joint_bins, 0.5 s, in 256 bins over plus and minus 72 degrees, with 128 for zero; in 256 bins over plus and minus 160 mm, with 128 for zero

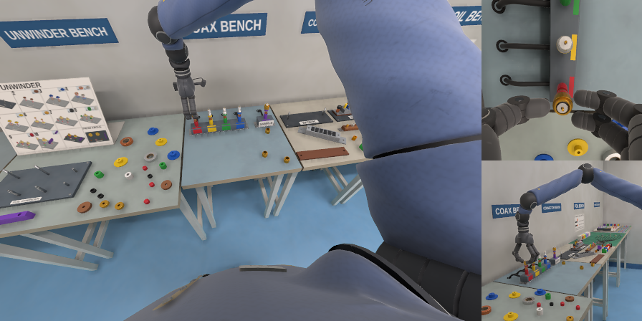R joints 120 3 -126 83 -60 33 -9, 838 88 110, -1 0 -100, -100 3 1, 27, tips 0 -26 159, 15 24 160, -15 24 160. Torso joints 552. Base. Camera 133 -16 563, 63 -12 -77, -18 -98 0

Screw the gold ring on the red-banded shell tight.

138 120 109 131 153 138 39 45 128 128 128 128 128 128 128 128 128 128 128 128 128
